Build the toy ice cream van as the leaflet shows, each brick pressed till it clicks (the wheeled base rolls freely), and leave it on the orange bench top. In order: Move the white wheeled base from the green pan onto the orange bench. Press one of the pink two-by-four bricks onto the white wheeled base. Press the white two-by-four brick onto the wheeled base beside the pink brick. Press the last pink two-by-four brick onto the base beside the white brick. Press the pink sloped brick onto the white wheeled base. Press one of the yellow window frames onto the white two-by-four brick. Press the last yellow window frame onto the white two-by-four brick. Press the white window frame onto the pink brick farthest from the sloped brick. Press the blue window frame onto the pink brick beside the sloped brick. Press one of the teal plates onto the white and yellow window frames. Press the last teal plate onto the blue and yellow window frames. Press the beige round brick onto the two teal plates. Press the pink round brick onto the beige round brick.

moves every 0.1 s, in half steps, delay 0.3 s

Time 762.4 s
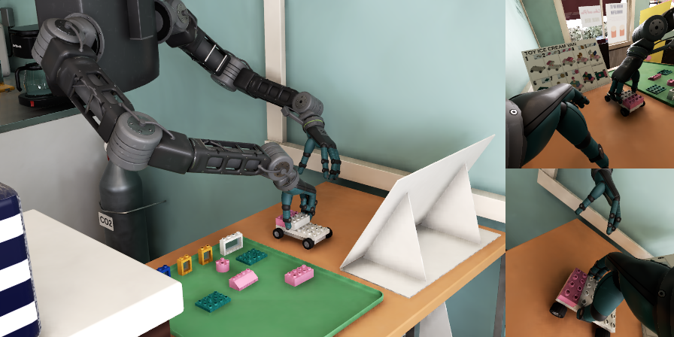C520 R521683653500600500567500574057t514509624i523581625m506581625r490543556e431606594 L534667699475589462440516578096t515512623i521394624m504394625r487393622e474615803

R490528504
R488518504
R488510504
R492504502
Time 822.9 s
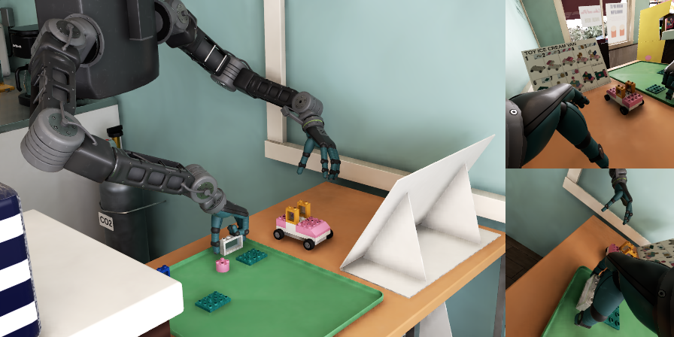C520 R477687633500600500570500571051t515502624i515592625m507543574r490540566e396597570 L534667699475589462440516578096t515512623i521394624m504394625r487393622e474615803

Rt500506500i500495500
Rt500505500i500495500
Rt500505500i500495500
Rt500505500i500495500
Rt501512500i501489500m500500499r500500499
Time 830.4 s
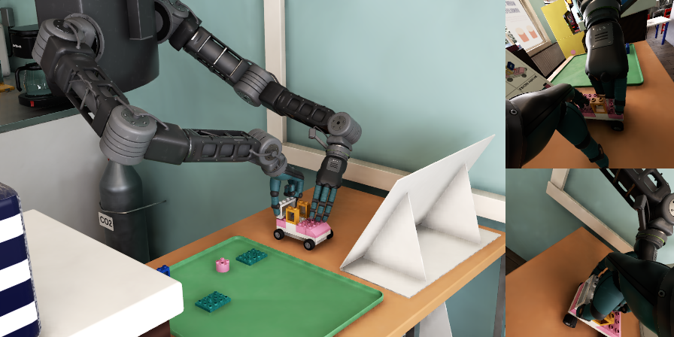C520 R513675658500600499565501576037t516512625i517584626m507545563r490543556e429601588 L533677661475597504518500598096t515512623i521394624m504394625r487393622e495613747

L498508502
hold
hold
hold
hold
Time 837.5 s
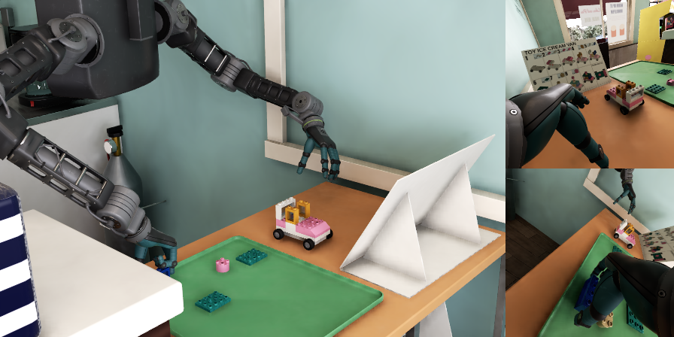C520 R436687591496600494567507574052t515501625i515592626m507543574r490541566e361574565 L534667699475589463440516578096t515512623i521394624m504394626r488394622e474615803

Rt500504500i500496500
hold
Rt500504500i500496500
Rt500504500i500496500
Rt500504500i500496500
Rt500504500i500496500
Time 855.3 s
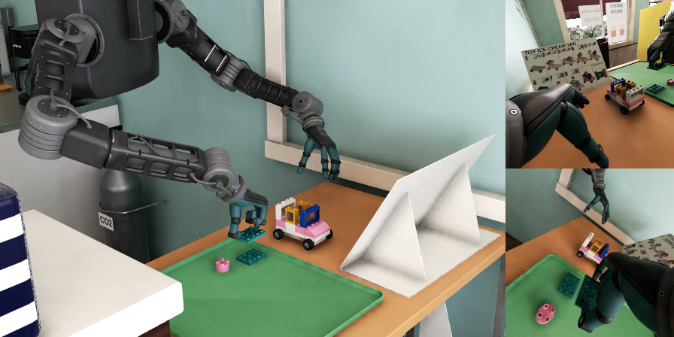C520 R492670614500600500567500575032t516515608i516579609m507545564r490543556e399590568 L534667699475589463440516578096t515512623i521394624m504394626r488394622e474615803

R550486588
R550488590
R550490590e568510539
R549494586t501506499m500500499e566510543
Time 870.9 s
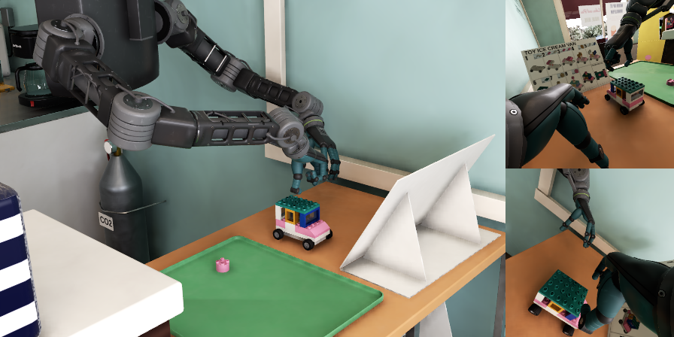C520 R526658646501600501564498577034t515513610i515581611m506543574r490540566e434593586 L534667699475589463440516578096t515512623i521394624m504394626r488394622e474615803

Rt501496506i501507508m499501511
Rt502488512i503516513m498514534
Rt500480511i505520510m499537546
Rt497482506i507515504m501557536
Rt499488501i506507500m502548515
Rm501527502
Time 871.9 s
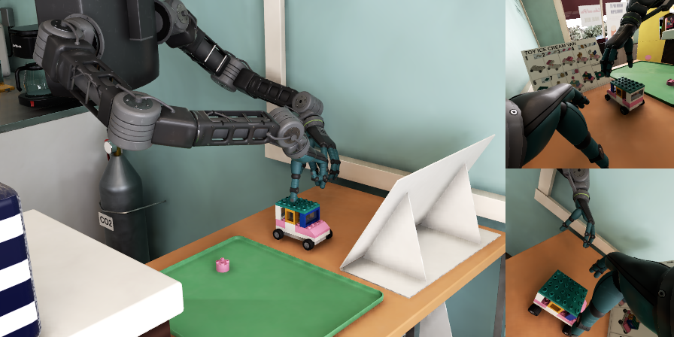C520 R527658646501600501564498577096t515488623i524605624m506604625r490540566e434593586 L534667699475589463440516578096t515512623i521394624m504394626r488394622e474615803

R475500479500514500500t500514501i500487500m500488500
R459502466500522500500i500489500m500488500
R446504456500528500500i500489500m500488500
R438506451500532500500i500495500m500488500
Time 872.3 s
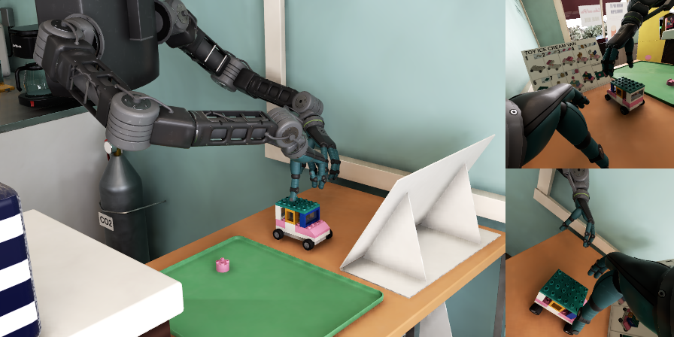C520 R525658645501600501566498575081t515497624i524590625m506595625r490540566e430592584 L534667699475589463440516578096t515512623i521394624m504394626r488394622e474615803

R440506451500532500500t500501498i500496500m500495500
R448506458500528500500t500508499m500496500
R450508458500528502500t500511500
R442512454502532502500t500503500i500497500m500497500r500500499e435492475
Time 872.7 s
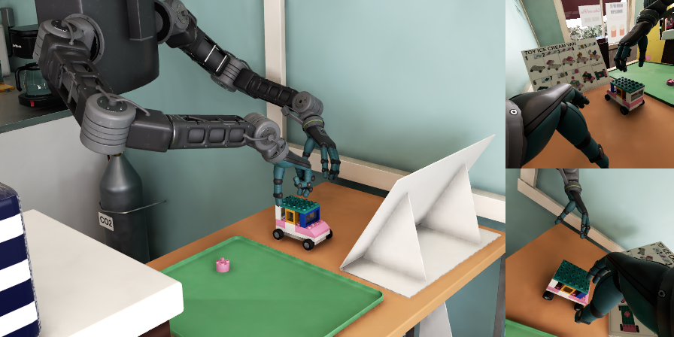C520 R513659635502600500581498559061t515504625i524580625m506581625r490540566e416591574 L534667699475589463440516578096t515512623i521394624m504394626r488394622e474615803

R436516449502534502500t500503500i500500499m501500500r500499500
R434518447500536500500t500503500i500499500m500499500r500499500
R436518449500536500500t500508499i500497500m500497499r500500498
R436518447500536502500t500502500i500501501m500501500r500501500
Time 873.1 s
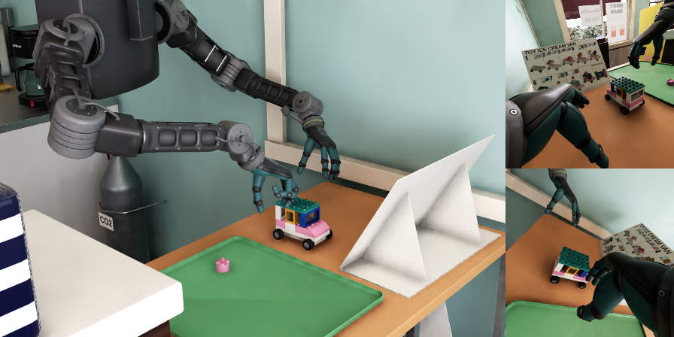C520 R501661625501600501592498539050t515512625i524577625m506578625r490540566e402590568 L534667699475589463440516578096t515512623i521394624m504394626r488394622e474615803

R436518447500536502500i500502500
R434518447500536500500
R434518447500534500500
R436518447500534502500
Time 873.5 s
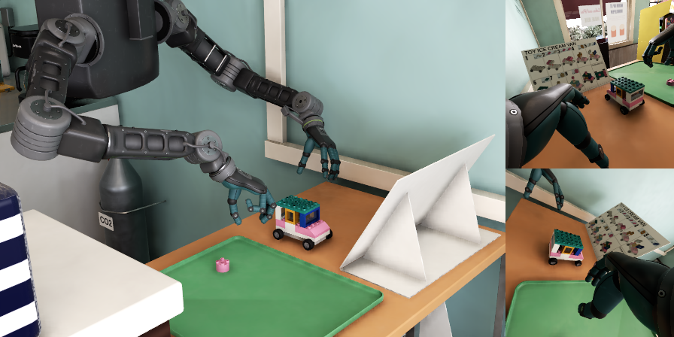C520 R487665614501600500599499513045t515517624i524577626m506577625r490540565e386589566 L534667699475589463440516578096t515512623i521394624m504394626r488394622e474615803

R436518447500536502500
R436518449500536500500
R436518449500536500500
R434520447500536500500
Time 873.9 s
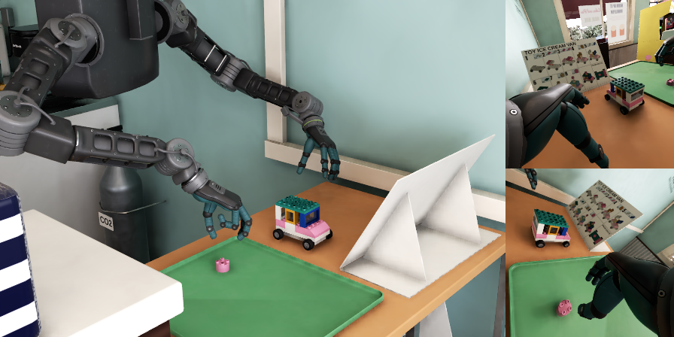C520 R474668602501600500599499487048t515516624i524578625m506579625r490541566e373584565 L534667699475589463440516578096t515512623i521394624m504394626r488394622e474615803

R434518447500536500500
R436518447500536502500
R438518449500534502500
R444516454500530500500
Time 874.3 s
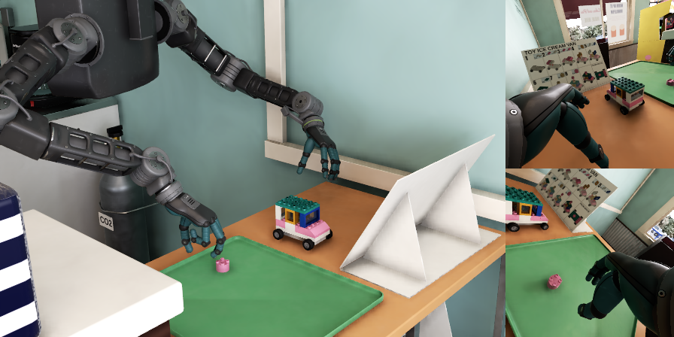C520 R460672591501600500592499461048t515516624i524578625m506579625r490541566e364578565 L534667699475589463440516578096t515512623i521394624m504394626r488394622e474615803

R454512462500524500500
R471508475500518502500
R485506487500510502500
R494504496
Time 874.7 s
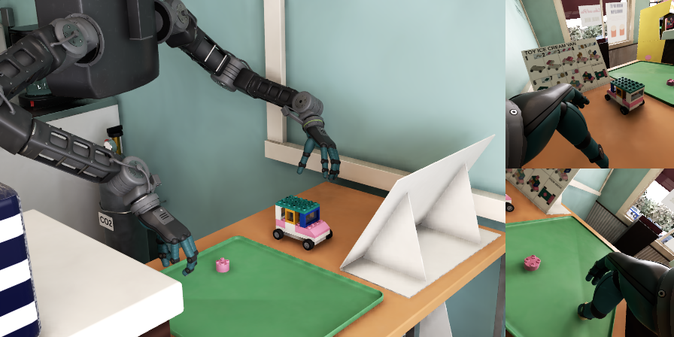C520 R447676581501600500580499440048t515516624i524578625m506579625r490541566e358573566 L534667699475589463440516578096t515512623i521394624m504394626r488394622e474615803

R496502498
hold
hold
hold
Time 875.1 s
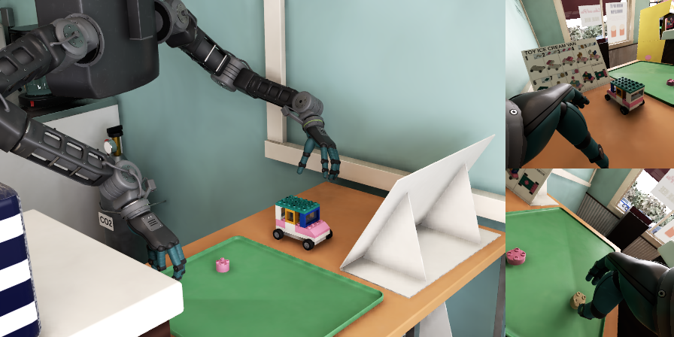C520 R444677578500600500576500435048t515516624i524578625m506579625r490541566e358572566 L534667699475589463440516578096t515512623i521394624m504394626r488394622e474615803

R500510502
R498522502
R496536502500502500500
R498546500
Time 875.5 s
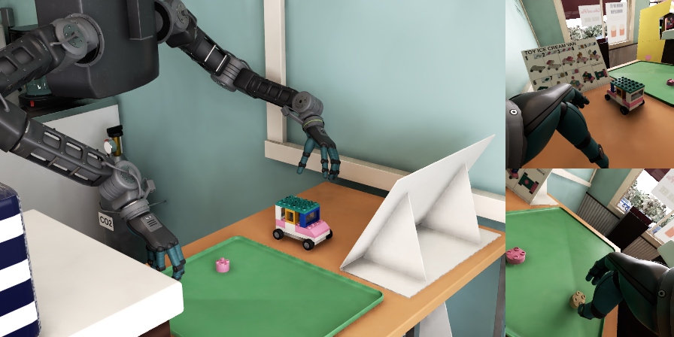C520 R444678578500600500576500436048t515516624i524578625m506579625r490541566e358573566 L534667699475589463440516578096t515512623i521394624m504394626r488394622e474615803

R498542500
R500528500
R500514498
hold
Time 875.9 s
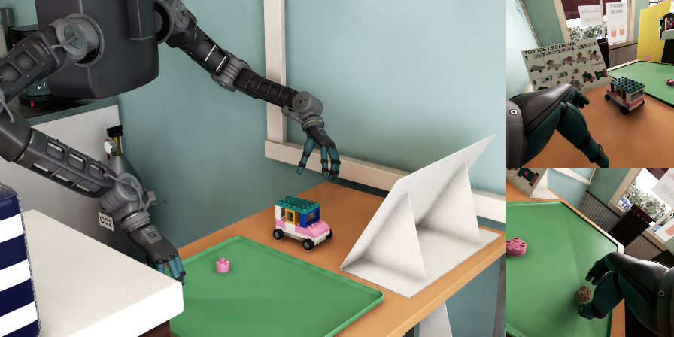C520 R443686578500600500576500435048t515516624i524578625m506579625r490541566e360578566 L534667699475589463440516578096t515512623i521394624m504394626r488394622e474615803

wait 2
Rt500505500i500495500m500495500
hold
Rt500505500i500495500m500495500
Rt500504500i500495500m500495500
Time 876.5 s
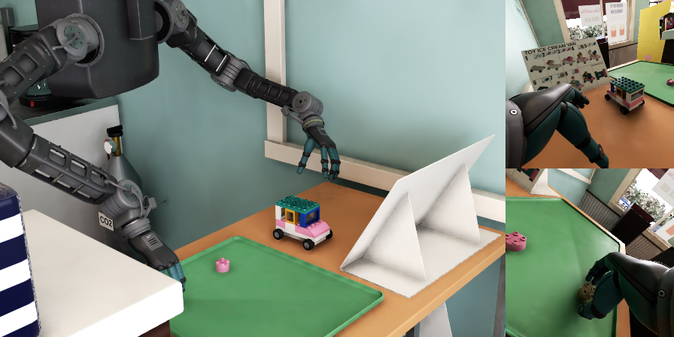C520 R443688578500600500576500435047t515516624i524578625m506578625r490541566e361580566 L534667699475589463440516578096t515512623i521394624m504394626r488394622e474615803

Rt500504500i500495500m500495500
Rt500504500i500495500m500495500
Rt499504500i500495500m500495500
Rt499504500i500495500m500495500
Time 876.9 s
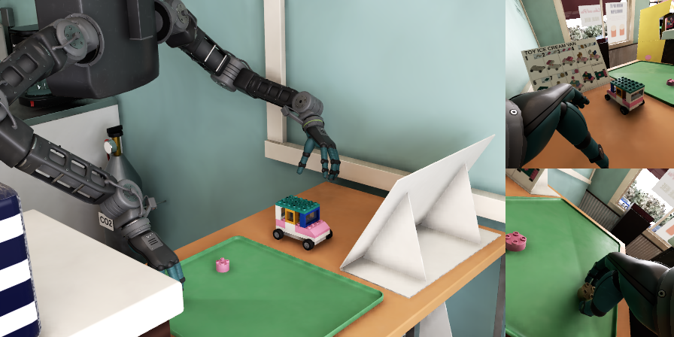C520 R443688578500600500576500435034t516522624i524571625m506571625r490541566e361580566 L534667699475589463440516578096t515512623i521394624m504394626r488394622e474615803

Rt499500500i499500500m500495500
Rt501508498i499497499m500497499
Rt502521494i499491497m499492496r500500498
Rt503526492i499488497m499490495r500500497
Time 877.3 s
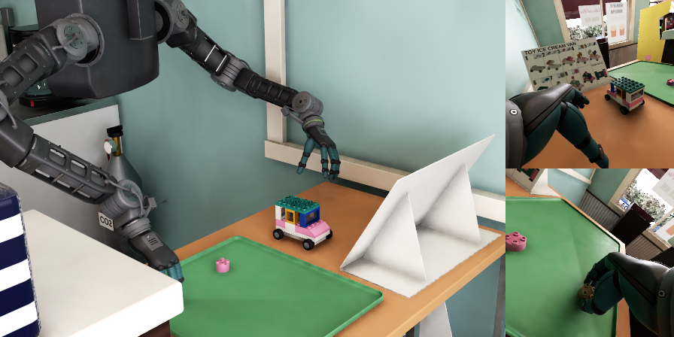C520 R443688578500600500576500435027t515524625i524567626m506566626r490541566e361580566 L534667699475589463440516578096t515512623i521394624m504394626r488394622e474615803

hold
Ri498488497m500489496r500500497
R500492500i498487496r500500497
R500482500
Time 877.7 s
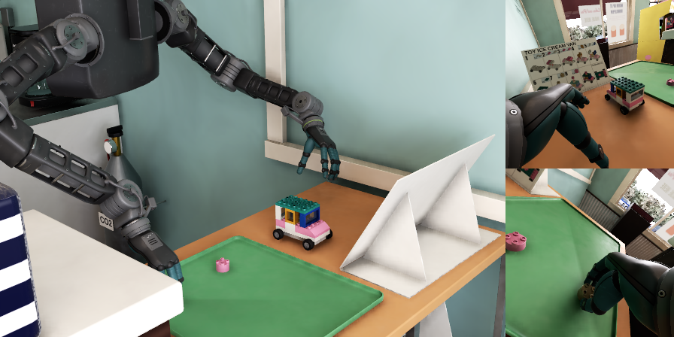C520 R443688578500600500576500435024t515527624i524566625m506565625r490541564e361580566 L534667699475589463440516578096t515512623i521394624m504394626r488394622e474615803

R502460502r500501497
R506434504
R513430513500494500500
R525448523500484500500t502524492r500501497
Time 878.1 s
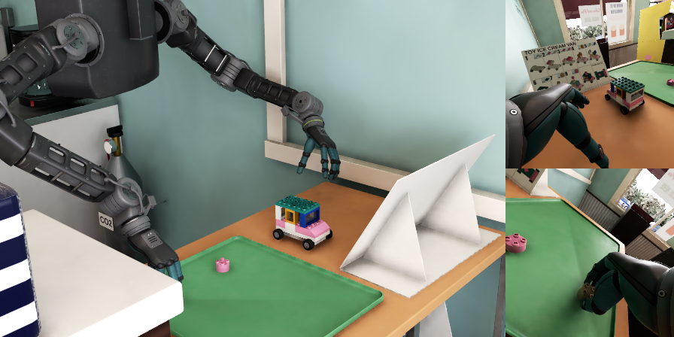C520 R443685578500600500576500435024t515527624i524566625m506565625r490541560e360577566 L534667699475589463440516578096t515512623i521394624m504394626r488394622e474615803

R538468538500476500500t502525491
R552478548500468500500m500489495
R560484556500464500500t502525492r500501499
R562486557500464500500e538530496
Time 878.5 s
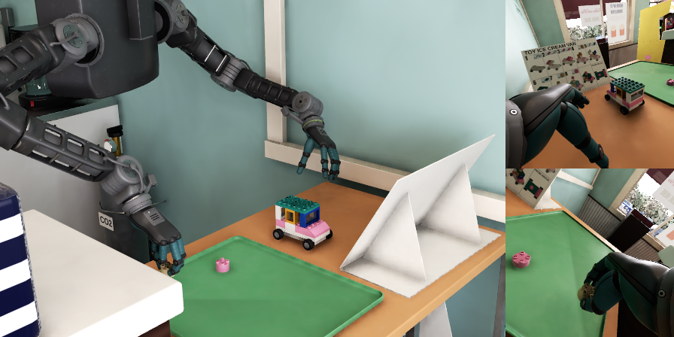C520 R447673582500600500581500441024t515527624i524566625m506565625r490542557e359573566 L534667699475589463440516578096t515512623i521394624m504394626r488394622e474615803

R562488559500464500500
R564486557500464500500
R562488559500464500500
R562486557500464500500
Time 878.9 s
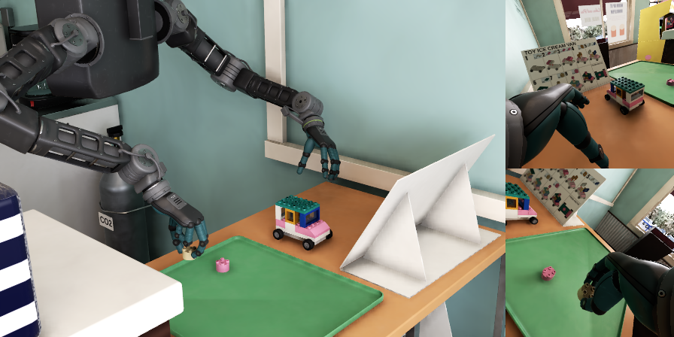C520 R460669594500600500593500463024t515527624i524566625m506565625r490543555e366579565 L534667699475589463440516578096t515512623i521394624m504394626r488394622e474615803

R562486559500466500500
R562486557500466498500
R562486559500464498500
R562488557500464500500e570516505
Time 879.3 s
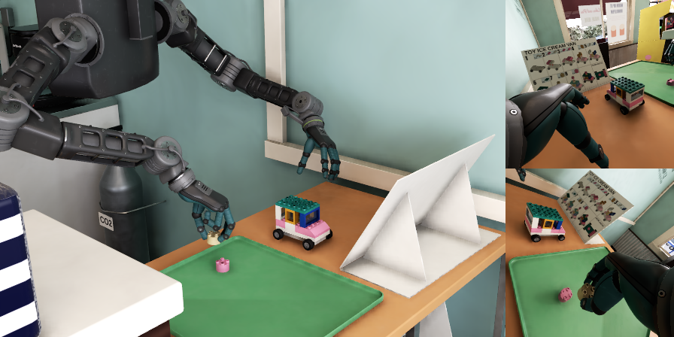C520 R473666606500600500599500490024t515527624i524566625m506565625r490543555e376586565 L534667699475590463440516578096t515512623i521394624m504394626r488394622e474615803

R562486559502464500500
R562486557502464500500
R562486559500464500500
R562486559500464500500
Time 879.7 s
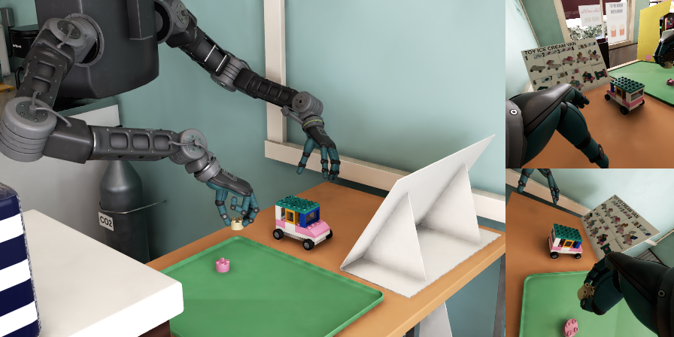C520 R486664619500600500599500516024t515527624i524566625m506565625r490543555e391590567 L534667699475589463440516578096t515512623i521394624m504394626r488394622e474615803

R562488559500464500500t503527491i498486496m499488496
R564490559500464500500
R564492559500464498500t503528490i498485495m499487495
R564494559500466498500t503529489i498484495m500486494e579498537
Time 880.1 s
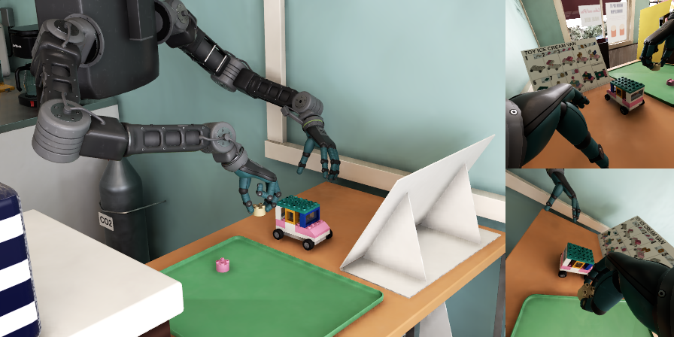C520 R499661631500600500591500542024t515527624i524566625m506565625r490543555e407592571 L534667699475590463440516578096t515512623i521394624m504394626r488394622e474615803

R560498555500466500500t503532487i498482494m500485493
R556498550500468500500
R542504540500476500500
R523512523500486498500
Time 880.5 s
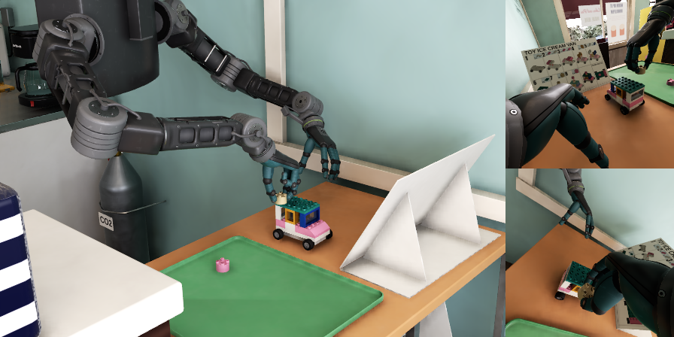C520 R513659644500600500577500564024t515527624i524566625m506565625r490543555e424592579 L534667699475590463440516578096t515512623i521394624m504394626r488394622e474615803

R508516508
R502512502
R502506500500500500500
hold
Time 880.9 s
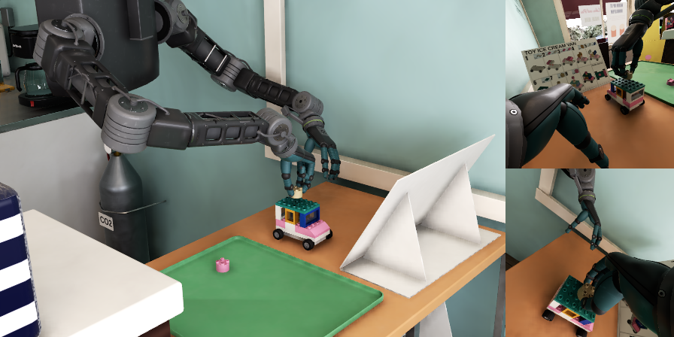C520 R520661651500600500566500575023t515528624i525566625m506565625r490543555e431594585 L534667699475590463440516578096t515512623i521394624m504394626r488394622e474615803

hold
R498500498
hold
hold
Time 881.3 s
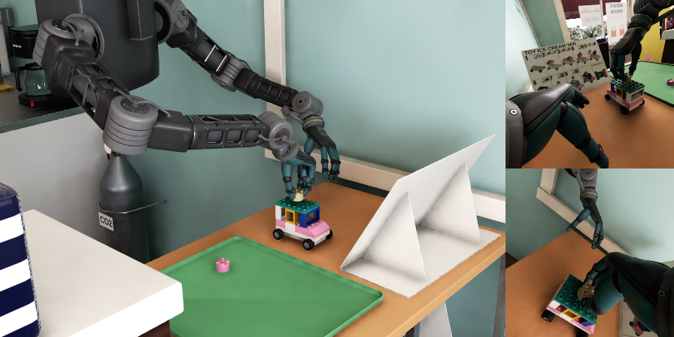C520 R520662652500600500566500575023t515528624i525566625m506565625r490543555e431595586 L534667699475589463440516578096t515512623i521394624m504394626r488394622e474615803

hold
R502504500502502502500
R502508498504506504500
R502508498
R500508500
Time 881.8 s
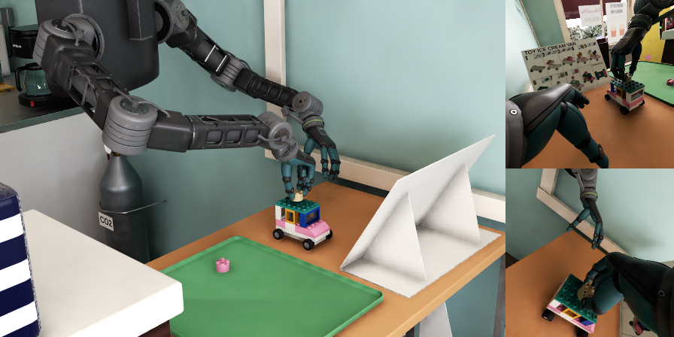C520 R520662651500600500566500575023t515528624i525566625m506565625r490543555e431595586 L534667699475589463440516578096t515512623i521394624m504394626r488394622e474615803

R500506500
R500506500
R500504500
hold
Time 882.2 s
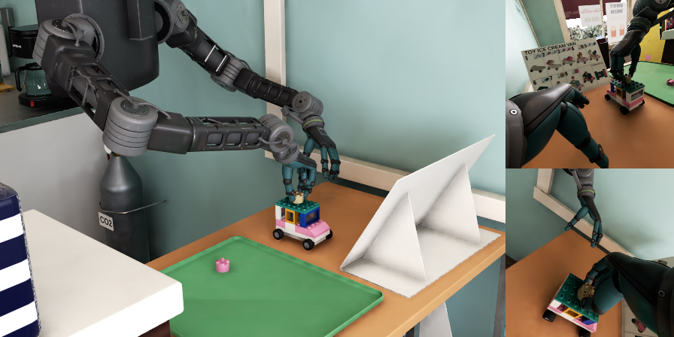C520 R520664651499600502568500573023t515528624i525566625m506565625r490543555e431596586 L534667699475589463440516578096t515512623i521394624m504394626r488394622e474615803

hold
hold
hold
R500508500
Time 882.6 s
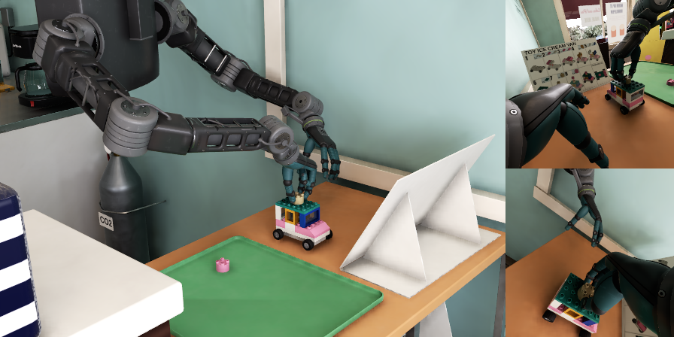C520 R521664651499600502568500573023t515528624i525566625m506565625r490543555e431596586 L534667699475589463440516578096t515512623i521394624m504394626r488394622e474615803

R500512500
R498516500
R496520502
R496522502
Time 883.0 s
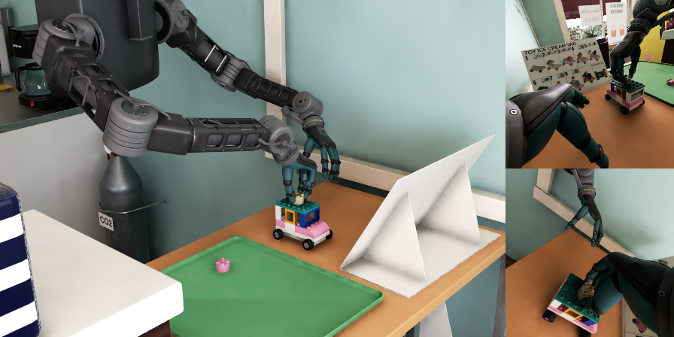C520 R521665651499600502568499573023t515527624i525566625m506565625r490543555e431596586 L534667699475589463440516578096t515512623i521394624m504394626r488394622e474615803

R496522502
R494524502
R494522504
R492516504
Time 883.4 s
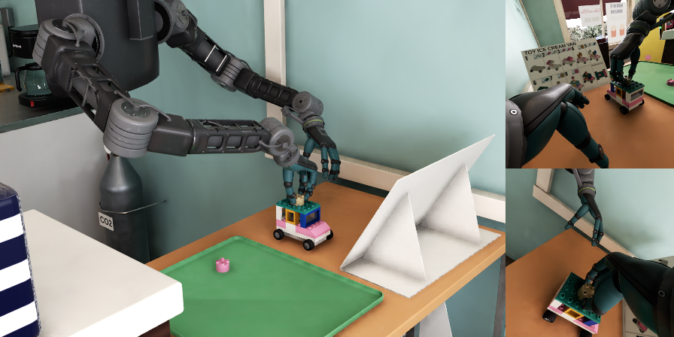C520 R521666651499600502568499573023t515527624i525565625m506564624r490543555e431597587 L534667699475589463440516578096t515512623i521394624m504394626r488394622e474615803

R492508504
R494504502
R496500500t503526492i498488497m500489496
Rt501509498i499496499m500496499
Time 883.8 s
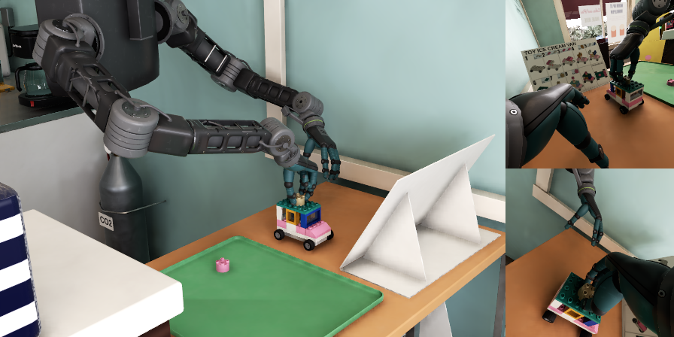C520 R521665651499600502568499573023t515527624i525565625m506564624r490543555e431597587 L534667699475589463440516578096t515512623i521394624m504394626r488394622e474615803

Rt500499500i500501500m500501500
Rt500497500i500502500m500502500
Rt500495500i500504500m500504500
Rt500488500i500512500m500513500r500498504
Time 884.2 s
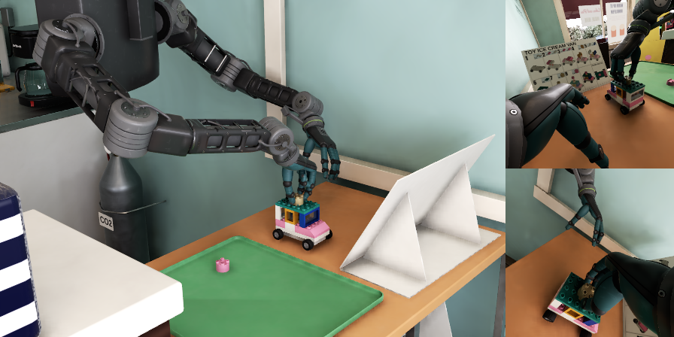C520 R521665651499600502568500573025t515526624i525566626m506566625r490543555e431597587 L534667699475589463440516578096t515512623i521394624m504394626r488394622e474615803

Rt500490500i499513499m500514499r500497506
Rt500495500m500508500r500497507
Ri499502500r500499506
Ri500498500m500498500r500500504
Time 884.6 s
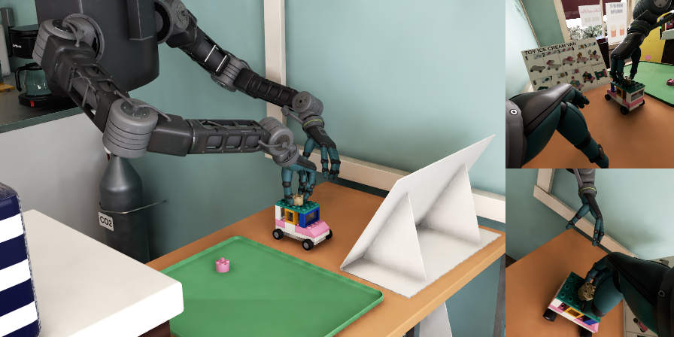C520 R520665651499600502568500573042t515517624i525575626m506575625r490542558e431597587 L534667699475589463440516578096t515512623i521394624m504394626r488394622e474615803

Rm500499500r500500503
Ri500498500
hold
hold
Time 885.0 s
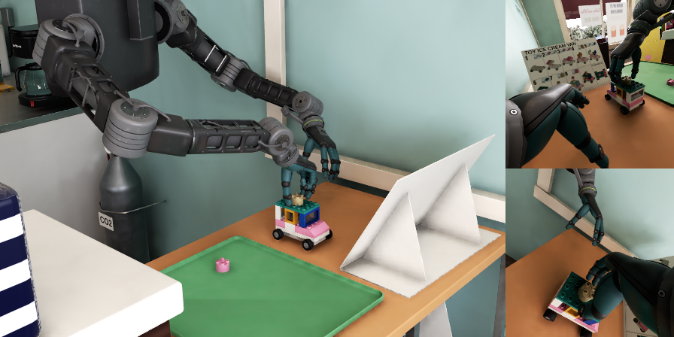C520 R520665651499600502568500573049t515515624i524579625m506579625r490540565e431597587 L534667699475589463440516578096t515512623i521394624m504394626r488394622e474615803

R500486500
R496472496e498482488
R481458481e481474471
R460456462e458474456
R436474443e436478447
